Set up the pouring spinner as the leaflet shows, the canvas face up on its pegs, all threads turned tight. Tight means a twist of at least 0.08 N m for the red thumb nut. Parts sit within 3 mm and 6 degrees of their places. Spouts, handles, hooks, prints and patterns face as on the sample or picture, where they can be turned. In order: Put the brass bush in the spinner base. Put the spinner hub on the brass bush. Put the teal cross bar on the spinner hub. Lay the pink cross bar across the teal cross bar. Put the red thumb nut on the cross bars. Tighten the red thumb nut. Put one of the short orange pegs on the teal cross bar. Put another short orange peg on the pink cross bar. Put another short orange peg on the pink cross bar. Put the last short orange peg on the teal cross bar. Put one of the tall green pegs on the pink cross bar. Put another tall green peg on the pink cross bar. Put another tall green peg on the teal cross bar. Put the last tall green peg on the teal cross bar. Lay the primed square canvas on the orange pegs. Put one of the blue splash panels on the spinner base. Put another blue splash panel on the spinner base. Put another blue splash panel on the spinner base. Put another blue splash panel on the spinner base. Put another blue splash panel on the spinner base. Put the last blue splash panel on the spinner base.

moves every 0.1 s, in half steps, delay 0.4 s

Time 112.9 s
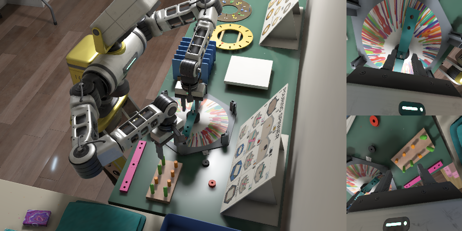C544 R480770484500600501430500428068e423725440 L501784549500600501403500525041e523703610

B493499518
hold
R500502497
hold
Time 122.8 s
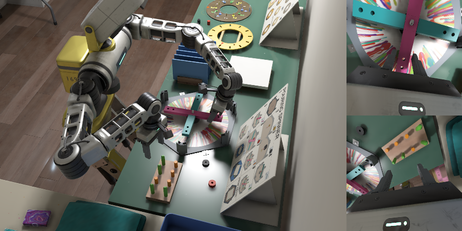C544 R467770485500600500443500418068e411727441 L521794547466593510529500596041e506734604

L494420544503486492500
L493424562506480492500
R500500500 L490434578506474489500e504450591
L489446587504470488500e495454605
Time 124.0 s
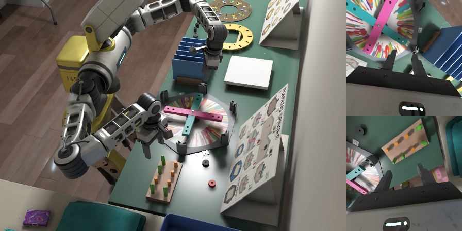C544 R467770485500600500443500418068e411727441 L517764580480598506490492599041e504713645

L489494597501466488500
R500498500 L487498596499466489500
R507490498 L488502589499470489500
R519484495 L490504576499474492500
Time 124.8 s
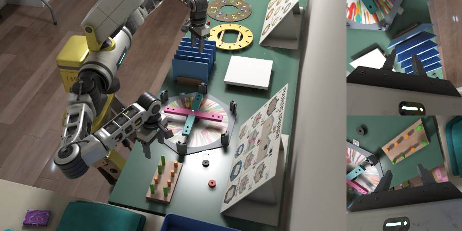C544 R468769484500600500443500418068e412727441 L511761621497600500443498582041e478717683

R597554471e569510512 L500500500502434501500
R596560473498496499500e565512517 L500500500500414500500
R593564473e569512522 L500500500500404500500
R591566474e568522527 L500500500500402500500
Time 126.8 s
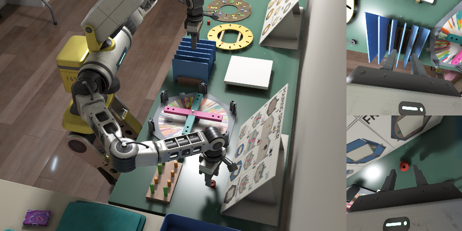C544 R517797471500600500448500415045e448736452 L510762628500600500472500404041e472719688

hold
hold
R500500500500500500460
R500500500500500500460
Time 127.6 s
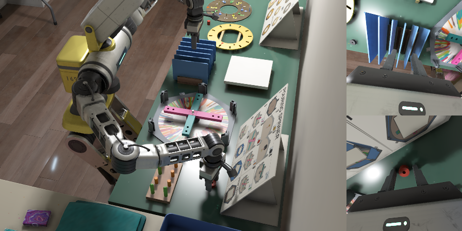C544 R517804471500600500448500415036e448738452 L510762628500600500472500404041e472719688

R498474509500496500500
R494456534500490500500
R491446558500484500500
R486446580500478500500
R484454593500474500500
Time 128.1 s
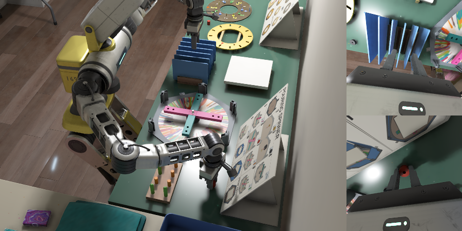C544 R517803471500600500448500415025e448738452 L510762628500600500472500404041e472719688

R483462601502474501500
R484468603502472501500
R484470603500472500500
R484474603500470500500
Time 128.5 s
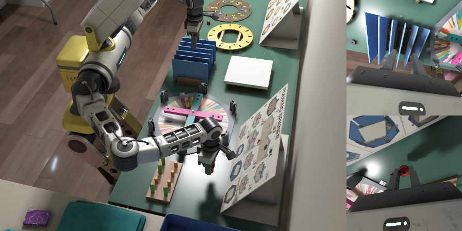C544 R515793482501600500458500409025e449734452 L510762628500600500472500404041e472719688

R483478605502470501500
R483480605502472501500e549484545
R483482605500472500500
R481486607500470500500
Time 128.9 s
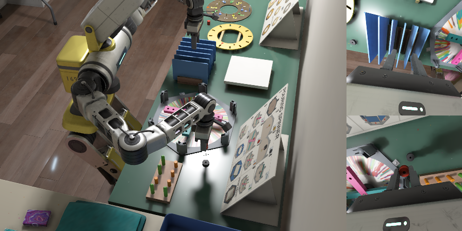C544 R512786504501600500477500403025e456732457 L510762628500600500472500404041e472719688

R481490607500470500500
R484494603500472500500
R486502587502476501500
R490512566502482501500
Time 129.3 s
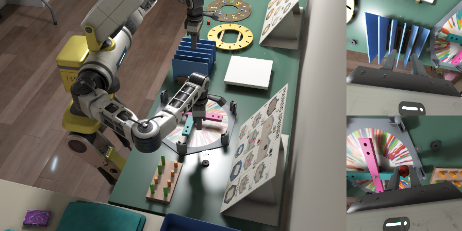C544 R508781526500600500498500400025e466729467 L510762628500600500472500404041e472719688

R495522536501490498500 L498500499
R497524513501496498500
R499518502
R501510498
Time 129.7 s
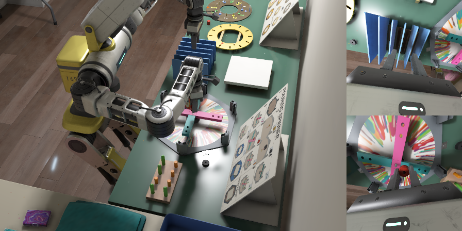C544 R504780547500600500519500402025e476729481 L510762628500600500472500404041e472719688

hold
hold
hold
hold
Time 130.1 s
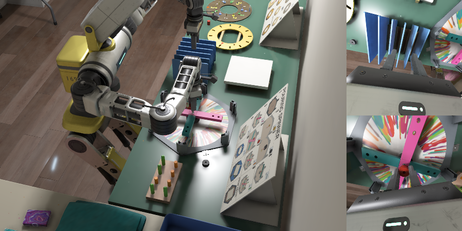C544 R503784552500600501523501403025e478731484 L510762628500600500471500404041e472719688

hold
R500510500
R502520501497500500500
R502526501
R500522503
R500512500
hold
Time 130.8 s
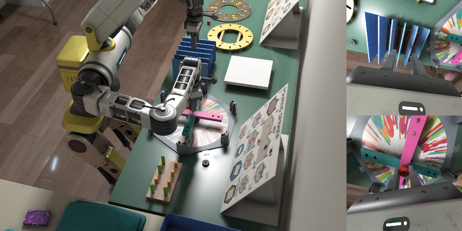C544 R503785552500600501523501403025e478732484 L510762628500600500472500404041e472719688

R500500500
hold
R500500500500504500500
R500500500500522500500
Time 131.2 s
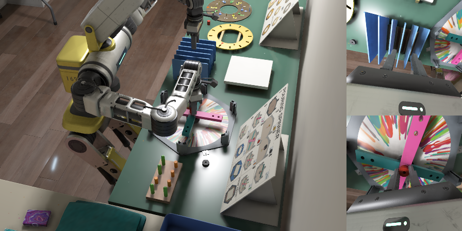C544 R504790552500600500523500403025e478734485 L510762628500600500472500404041e472719688

R500500500500544500500
R500500500499570502500
R500500500499592502500
R500500500500602500500
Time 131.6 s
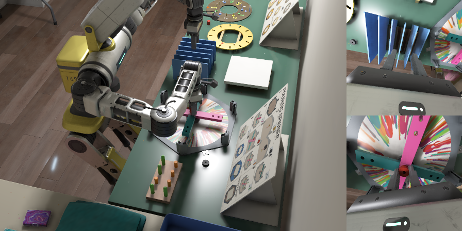C544 R504790552500600500522500403025e478734485 L510762628500600500472500404041e472719688

R500500500499604502500
R500500500499604502500
R500500500499604502500
R500500500499604502500
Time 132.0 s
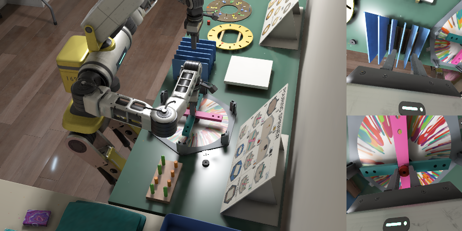C544 R504790552500600500475500403025e478735485 L510762628500600500472500404041e472719688

R500500500500604500500
R500500500500604500500
R500500500499606502500
R500500500502606501500
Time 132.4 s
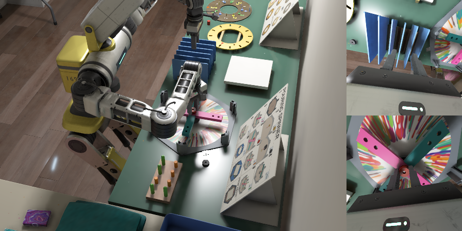C544 R504790552500600500415500447025e478736485 L510762628500600500472500404041e472719688

R502500501502604501500
R502500501500604503500
R502500501500604500500
R502500501500604500500
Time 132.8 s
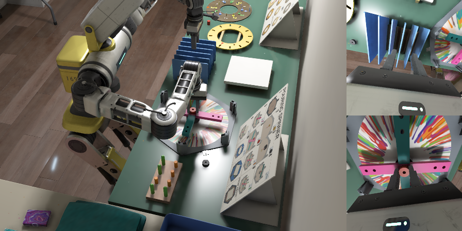C544 R504790552500600500402500521025e478737485 L510762628500600500472500404041e472719688

R502500501502604501500
R502500501500604500500
R502500501500606500500
R502500501500606500500
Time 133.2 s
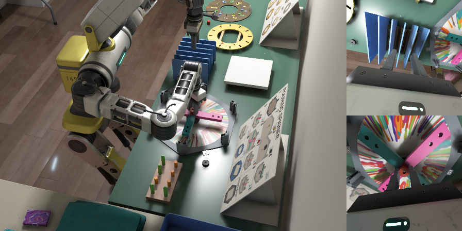C544 R504790552500600500444500583025e478738485 L510762628500600500471500404041e472719688

R500500500500604500500
R500500500500604500500
R500500500500604500500
R500500500500604500500
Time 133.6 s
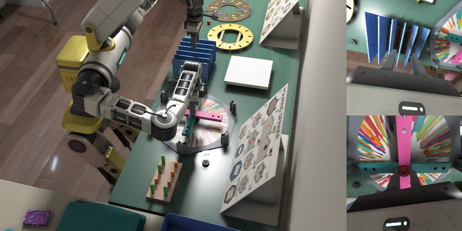C544 R504790552500600500517500599025e477740485 L510762628500600500472500404041e472719688

R500500500500600500500
R500500500500584500500
R500500500500562500500
R500500500500534500500
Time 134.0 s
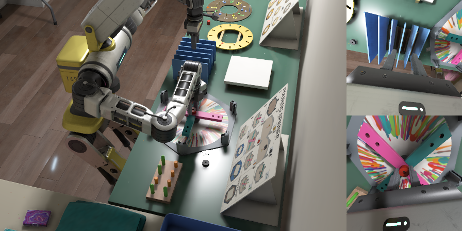C544 R504790552500600500580500560025e477742485 L510762628500600500472500404041e472719688

hold
hold
R500500500498500499511
hold
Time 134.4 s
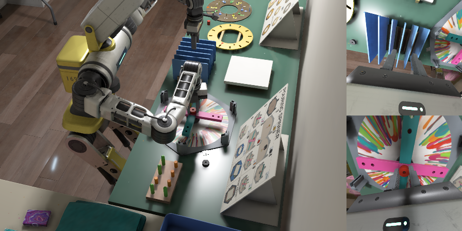C544 R504790552500600500600500503025e477744486 L510762628500600500472500404041e472719688

R500500500500496500500
R500500500500476500500
R500500500500452500500
R500500500500424500500
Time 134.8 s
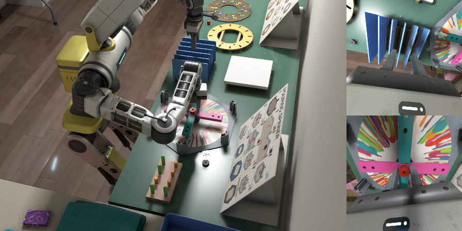C544 R504790552500600500600500497036e477744486 L510762628500600500472500404041e472719688

R501500498500402500500
R500500500500390500500
R500500500500388500500
R500500500500388500500
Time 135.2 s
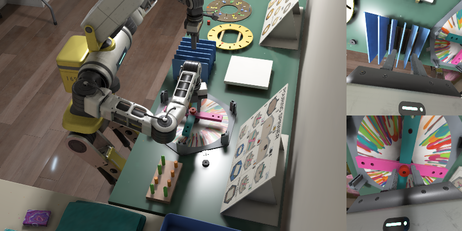C544 R504790552500600499599500515036e477743486 L510762628500600500472500404041e472719688

R500500500500388500500
R500500500500388500500
R500500500500390500500
R500500500500390500500
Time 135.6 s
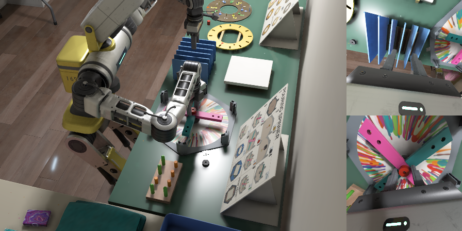C544 R504790552501600500561500579036e477741485 L510762628500600500472500404041e472719688

R500500500500388500500
R500500500500388500500
R500500500500388500500
R500500500500388500500
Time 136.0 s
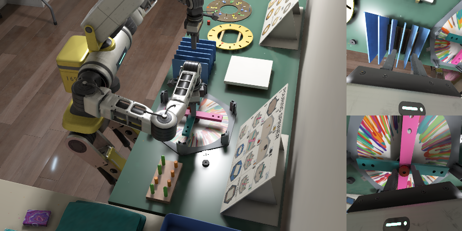C544 R504790552501600500485500599036e477739485 L510762628500600500472500404041e472719688

R500500500500388500500
R500500500500388500500
R500500500500388500500
R500500500500388500500
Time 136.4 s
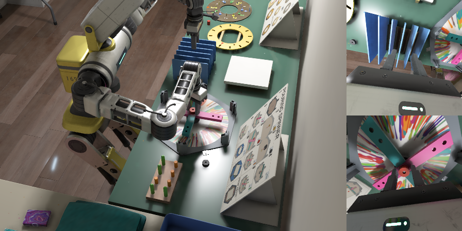C544 R504790552500600500417500556036e478738485 L510762628500600500472500404041e472719688

R500500500500390500500
R500500500500390500500
R500500500500388500500
R500500500500388500500
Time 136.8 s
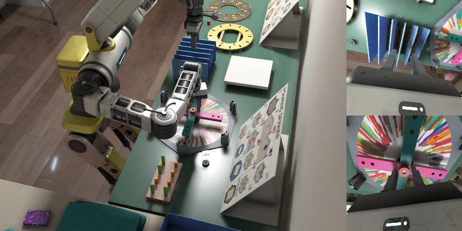C544 R504790552500600500402500478036e478736485 L510762628500600500472500404041e472719688

R500498500500388500500
R500498500500388500500
R500500500500388500500
R500502500500388500500
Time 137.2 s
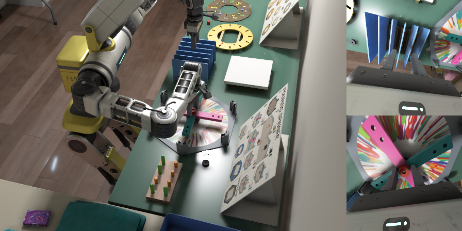C544 R504790552500600500449500414036e478735485 L510762628500600500472500404041e472719688

R500500500498392499500
R500500500498412499500
R500500500500436500500
R500500500500464500500
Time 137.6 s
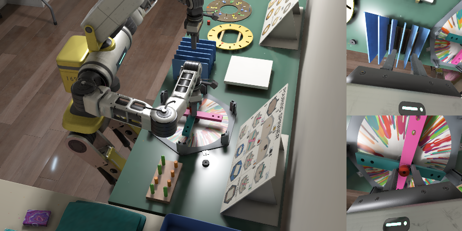C544 R504790552500600500528500404036e478734485 L510762628500600500472500404041e472719688

hold
hold
R500500500500500500464
hold
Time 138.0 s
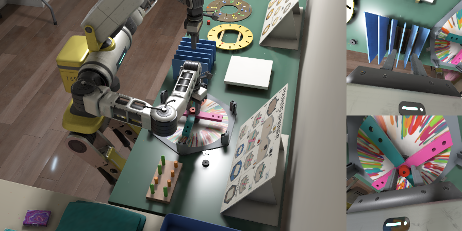C544 R504790552500600500580500440036e478733485 L510762628500600500472500404041e472719688

hold
hold
hold
hold
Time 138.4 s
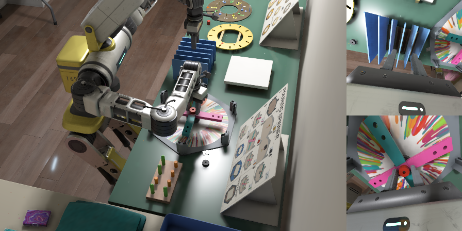C544 R504790552501600500584499445025e478733485 L510762628500600500472500404041e472719688

R500500500500524500500
R500500500500550500500
R500500500500578500500
R500500500502598501500
R500500500502608501500
R500500500500612500500
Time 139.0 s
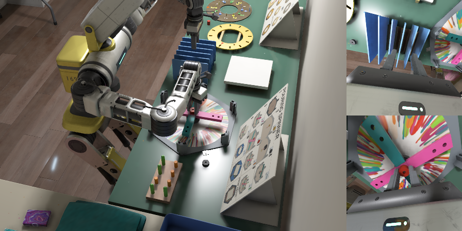C544 R504790552501600500577499436025e478733485 L510762628500600500472500404041e472719688

R500500500500612500500
R500500500502612501500
R500500500500612500500
R500500500500612500500
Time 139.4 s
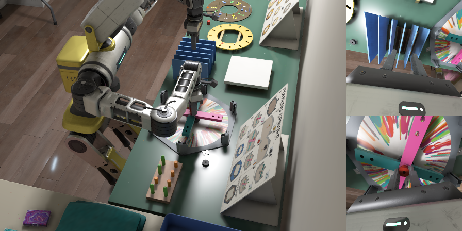C544 R504790552500600499516499401025e478734485 L510762628500600500472500404041e472719688

R500500500500612500500e500500500
R500500500500612500500
R500500500501612498500
R500500500501610498500
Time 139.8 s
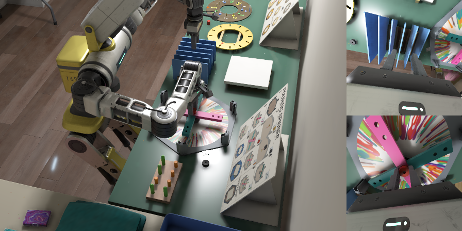C544 R504790552500600499439499421025e478735485 L510762628500600500472500404041e472719688

R500500500500610500500
R500500500500612500500
R500500500500612500500
R500500500500612500500
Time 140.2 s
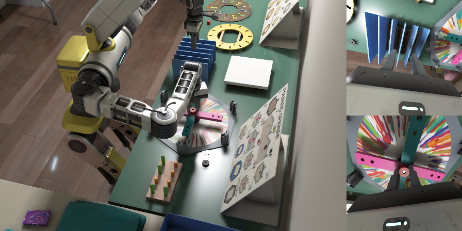C544 R504790552500600500400500491025e478736485 L510762628500600500472500404041e472719688

R500500500500612500500
R500500500500612500500
R500500500500612500500
R500500500500612500500
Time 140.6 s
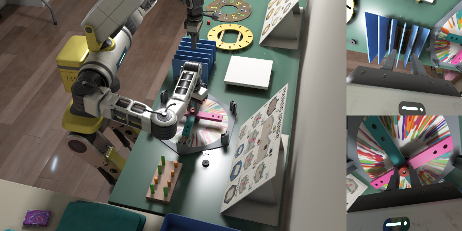C544 R504790552500600501425499566025e478737485 L510762628500600500472500404041e472719688

R500500500500612500500
R500500500500612500500
R500500500499612502500
R500500500499610502500
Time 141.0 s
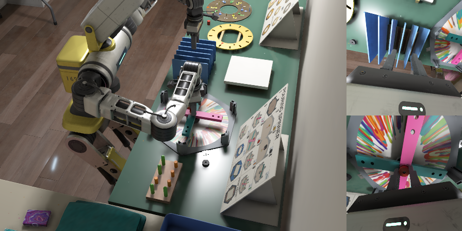C544 R504790552500600501497499600025e477739485 L510762628500600500472500404041e472719688

R500500500500610500500
R500500500500608500500
R500500500500590500500
R500500500500566500500
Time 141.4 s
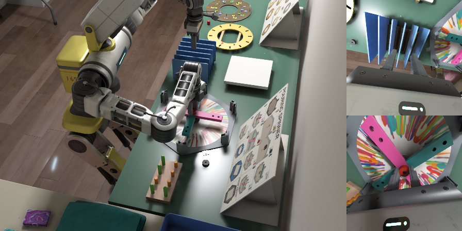C544 R504790552500600500571500571025e477741485 L510762628500600500472500404041e472719688

R500500500499536502500
hold
hold
R500500500500500500511
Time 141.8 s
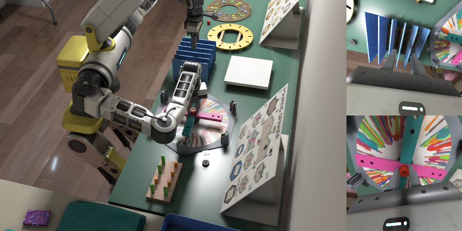C544 R504790552501600500600499508025e477743485 L510762628500600500472500404041e472719688

hold
hold
hold
R500500500499496502500
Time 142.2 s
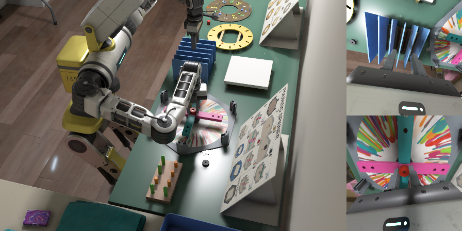C544 R504790552501600500600499498025e477744486 L510762628500600500472500404041e472719688

R500500500500476500500
R500500500500452500500
R500500500500424500500
R500500500500402500500
R500500500500392500500
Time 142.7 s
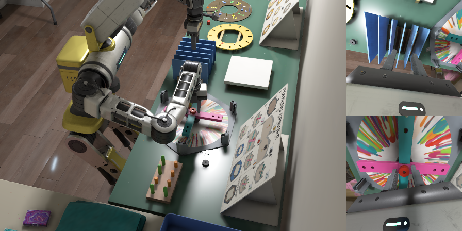C544 R504790552500600499600500501036e477744486 L510762628500600500472500404041e472719688

R500500500500388500500
R500500500500388500500
R500500500500388500500
R500500500500388500500
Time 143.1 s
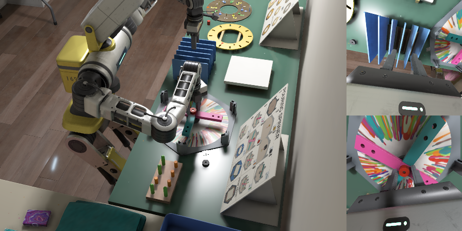C544 R504790552501600500582500557036e477742485 L510762628500600500472500404041e472719688

R500500500500388500500
R500500500500388500500
R500500500500388500500
R500500500500388500500
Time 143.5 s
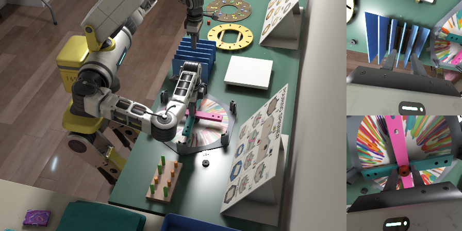C544 R504790552500600500515500599036e477740485 L510762628500600500472500404041e472719688

R500500500500390500500
R500500500500390500500
R500500500500388500500
R500500500500388500500
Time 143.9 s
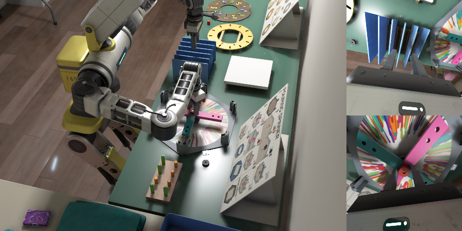C544 R504790552500600500438500578036e478738485 L510762628500600500472500404041e472719688

R500500500500388500500
R500500500500388500500
R500500500500388500500
R500500500499388502500
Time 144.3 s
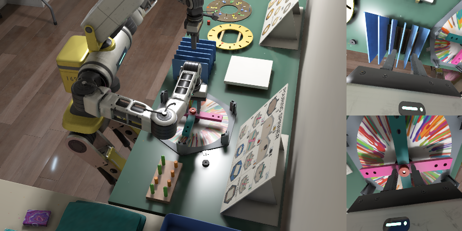C544 R504790552500600500400500508036e478737485 L510762628500600500472500404041e472719688

R500500500499388502500
R500500500500388500500
R500500500502388501500
R500500500500388500500
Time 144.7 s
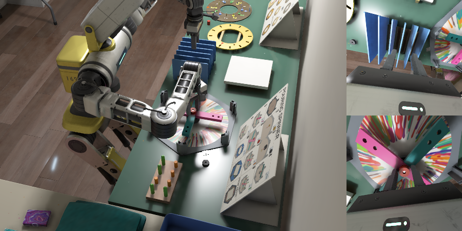C544 R504790552500600500426500433036e478736485 L510762628500600500472500404041e472719688

R500500500500390500500
R500500500500390500500
R500500500500392500500
R500500500500410500500
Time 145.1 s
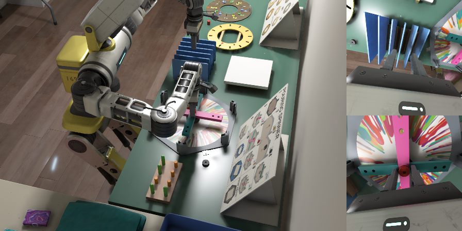C544 R504790552500600500498500400036e478735485 L510762628500600500472500404041e472719688

R500500500500434500500
R500500500500464500500
hold
hold
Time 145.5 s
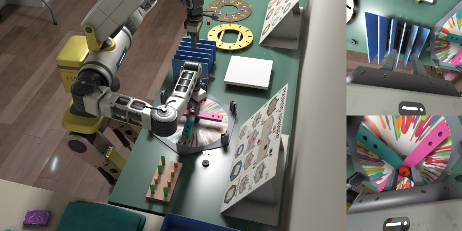C544 R504790552500600500570500428036e478734485 L510762628500600500472500404041e472719688

R500500500500502500464
hold
hold
hold
